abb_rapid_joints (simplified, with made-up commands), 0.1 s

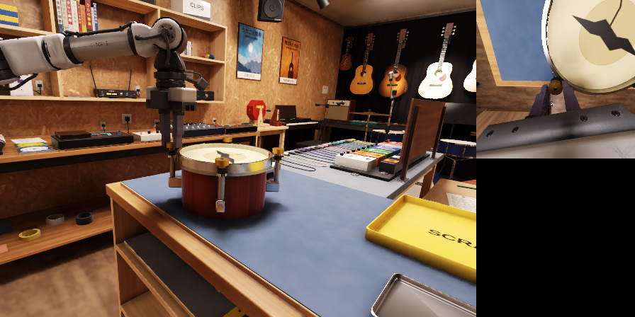R joints -64 98 77 105 -102 -100 123, 708 91 153, 0 0 -100, 24 -97 0, 26. Torso joints 585. Base. Camera 402 -427 263, 69 68 -24, 71 -70 5
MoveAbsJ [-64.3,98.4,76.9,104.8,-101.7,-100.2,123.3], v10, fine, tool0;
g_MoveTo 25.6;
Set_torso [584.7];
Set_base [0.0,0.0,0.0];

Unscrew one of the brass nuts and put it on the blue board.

MoveAbsJ [-64.3,98.4,77.0,104.8,-101.7,-100.2,121.3], v10, fine, tool0;
g_MoveTo 0.0;
Set_base [0.1,0.0,0.0];
